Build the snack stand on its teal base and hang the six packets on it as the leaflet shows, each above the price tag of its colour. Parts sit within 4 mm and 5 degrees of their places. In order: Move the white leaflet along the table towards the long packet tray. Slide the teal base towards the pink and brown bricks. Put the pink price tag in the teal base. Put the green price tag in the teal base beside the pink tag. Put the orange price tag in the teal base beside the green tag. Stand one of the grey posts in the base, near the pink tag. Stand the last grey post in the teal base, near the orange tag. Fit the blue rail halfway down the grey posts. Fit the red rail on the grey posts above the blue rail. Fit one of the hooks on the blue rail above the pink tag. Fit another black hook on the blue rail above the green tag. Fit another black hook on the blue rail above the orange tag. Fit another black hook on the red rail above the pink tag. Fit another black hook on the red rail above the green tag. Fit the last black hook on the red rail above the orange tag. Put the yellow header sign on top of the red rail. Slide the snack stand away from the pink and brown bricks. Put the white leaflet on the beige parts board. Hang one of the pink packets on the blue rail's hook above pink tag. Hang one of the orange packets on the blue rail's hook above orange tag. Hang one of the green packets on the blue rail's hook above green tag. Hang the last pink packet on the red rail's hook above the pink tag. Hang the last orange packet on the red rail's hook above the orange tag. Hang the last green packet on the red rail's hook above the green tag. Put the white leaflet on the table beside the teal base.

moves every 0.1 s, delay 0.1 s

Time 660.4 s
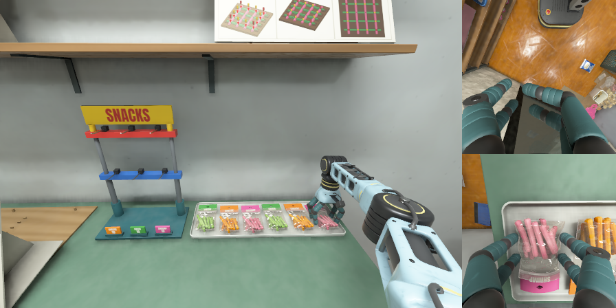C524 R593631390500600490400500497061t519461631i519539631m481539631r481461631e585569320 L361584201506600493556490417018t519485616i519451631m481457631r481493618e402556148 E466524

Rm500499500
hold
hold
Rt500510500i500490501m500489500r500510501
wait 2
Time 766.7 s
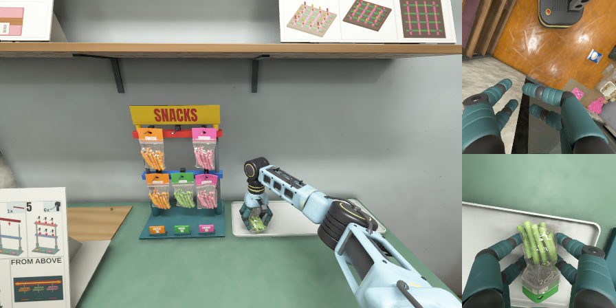C524 R526631384502599490402500480044t518470631i519531632m481527631r481480630e566579325 L361584201506600493556490417018t519485616i519451631m481457631r481493618e402556148 E466524

Rm500501500r500493501
hold
hold
hold
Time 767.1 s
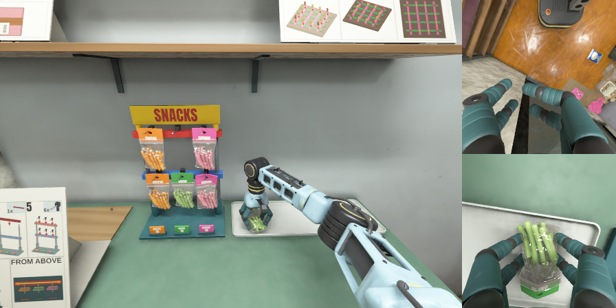C524 R526631384502599490402500480044t518470631i519530632m481528631r481473631e566579325 L361584201506600493556490417018t519485616i519451631m481457631r481493618e402556148 E466524

hold
hold
hold
hold
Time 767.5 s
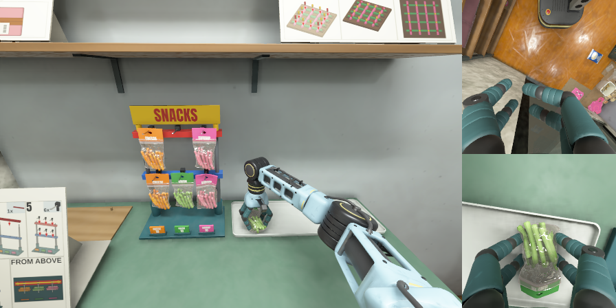C524 R526631384502599490402500480044t518470631i519530632m481528631r481472631e566579325 L361584201506600493556490417018t519485616i519451631m481457631r481493618e402556148 E466524

hold
hold
R501498499
R501488499
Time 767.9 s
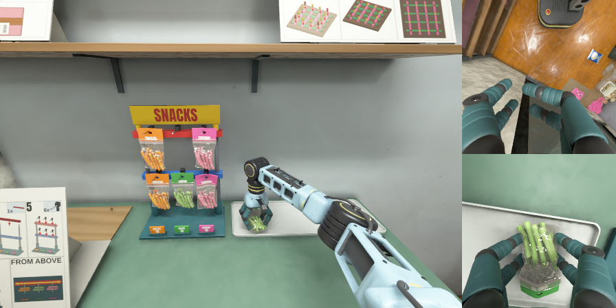C524 R526631384502599490402500480044t518470631i519530632m481528631r481472631e566579325 L361584201506600493556490417018t519485616i519451631m481457631r481493618e402556148 E466524

R501476499e502489502
R500465499501500500500
R499459498503500500500
R497454494508501501500
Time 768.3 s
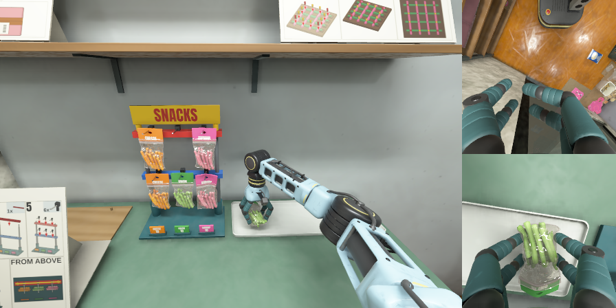C524 R526622384502600491402500480044t518470631i519530632m481528631r481472631e567575326 L361584201506600493556490417018t519485616i519451631m481457631r481493618e402556148 E466524

R494451490514502502500
R491453486520503503500
R488457483525503503500
R486461480528503503500
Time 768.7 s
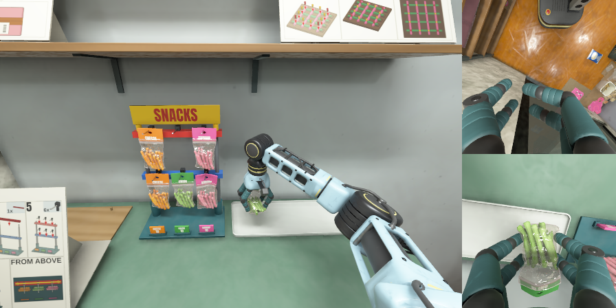C524 R523605381500599511402502483044t518470631i519530632m481528631r481472631e575571324 L361584201506600493556490417018t519485616i519451631m481457631r481493618e402556148 E466524

R485463479529503504500
R485463479529503504500
R485463480529503504500
R485463481529503504500
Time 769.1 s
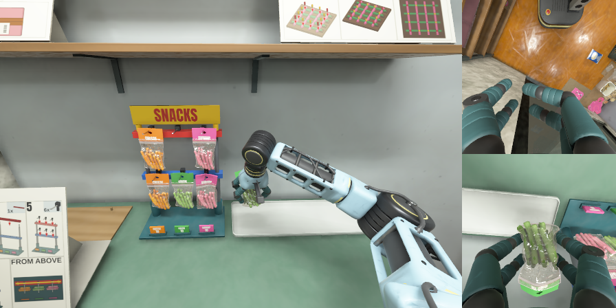C524 R518591375497589546401503487044t518470631i519530632m481528631r481472631e584569320 L361584201506600493556490417018t519485616i519451631m481457631r481493618e402556148 E466524

R485464481529503504500
R484464481529503504500
R481465482530503504500
R471465483529503504500e473503514
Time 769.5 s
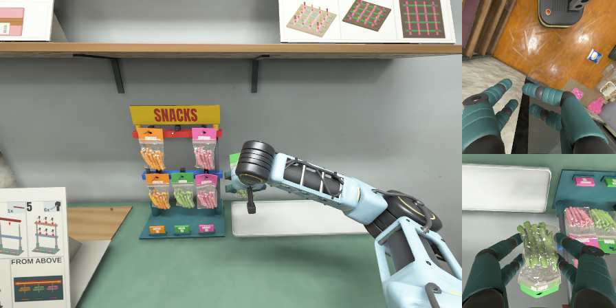C524 R512577369495566575400502492044t518470631i519530632m481528631r481472631e586567320 L361584201506600493556490417018t519485616i519451631m481457631r481493618e402556148 E466524

R458466484528503503500
R445471487523502502500
R436477490519501501500
R432481492515500501500
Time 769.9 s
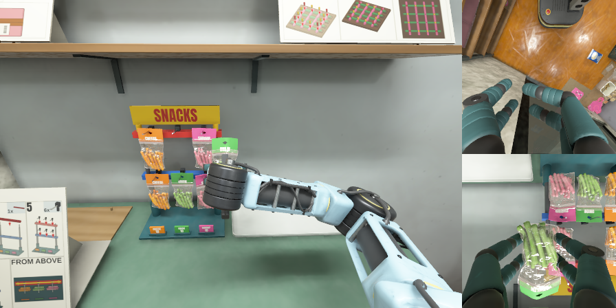C524 R496565364496538592400500496044t518470631i519530632m481528631r481472631e572569326 L361585201506600493556490417018t519485616i519451631m481457631r481493618e402556148 E466524

R432484493513500501500
R438487496511499500500
R445491500509499500500e449492498
R457495505
